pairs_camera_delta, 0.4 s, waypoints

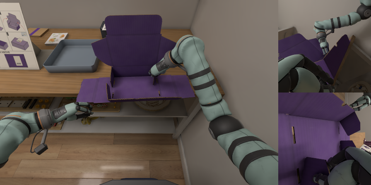R 75 -85 570, -3 7 100, -93 37 -6, 0, tips 19 34 103, 17 43 105, 4 35 102. L -193 79 463, 47 23 85, -66 73 17, 2, tips 13 -32 105, 18 -45 106, 4 -48 106. Base. Head 0 40. Camera 1286, 0 -61 -79

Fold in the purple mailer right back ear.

R: position x=+1 y=+3 z=+8 rotation rx=-0.7 ry=+0.0 rz=+0.3 thumb thumb_x=+0 thumb_y=+34 thumb_z=-22 index index_x=-2 index_y=-24 index_z=-15 middle middle_x=+1 middle_y=-7 middle_z=-5 | L: position x=+100 y=-14 z=-2 rotation rx=-4.7 ry=-6.6 rz=+1.6 grip=-2 thumb thumb_x=+2 thumb_y=-21 thumb_z=-8 index index_x=-2 index_y=+16 index_z=-7 middle middle_x=+0 middle_y=+9 middle_z=-4 | base forward=+0 left=+0 turn_left=+0.0
